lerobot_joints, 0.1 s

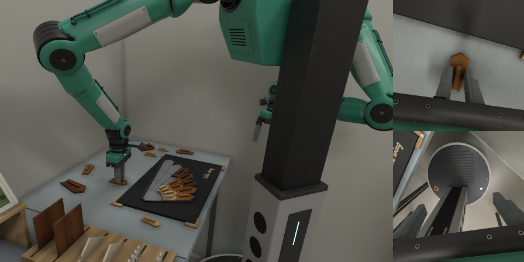R joints -40 3 -18 132 0 -91 9, 177 -132 179, -3 15 -99, 12 -98 -16, 110. L joints 6 64 -65 93 45 -42 -83, 286 460 24, 0 1 -100, -82 57 0, 19. Torso joints 945. Base. Camera -623 543 561, 86 -38 -34, -38 -92 7
{"right_j1.pos": -40.5, "right_j2.pos": 3.4, "right_j3.pos": -17.9, "right_j4.pos": 132.3, "right_j5.pos": 0.0, "right_j6.pos": -91.5, "right_j7.pos": 9.1, "right_grip.pos": 100, "left_j1.pos": 6.0, "left_j2.pos": 64.5, "left_j3.pos": -65.1, "left_j4.pos": 93.2, "left_j5.pos": 44.6, "left_j6.pos": -42.1, "left_j7.pos": -83.3, "left_grip.pos": 17, "t1.pos": 944.5, "forward.pos": 0.0, "left.pos": 0.0, "turn_left.pos": 0.0}

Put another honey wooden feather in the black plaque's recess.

{"right_j1.pos": -40.5, "right_j2.pos": 3.4, "right_j3.pos": -17.9, "right_j4.pos": 132.3, "right_j5.pos": -0.1, "right_j6.pos": -91.5, "right_j7.pos": 9.1, "right_grip.pos": 100, "left_j1.pos": 6.0, "left_j2.pos": 64.4, "left_j3.pos": -65.1, "left_j4.pos": 93.1, "left_j5.pos": 44.8, "left_j6.pos": -42.0, "left_j7.pos": -83.5, "left_grip.pos": 0, "t1.pos": 944.5, "forward.pos": 0.0, "left.pos": 0.0, "turn_left.pos": 0.0}
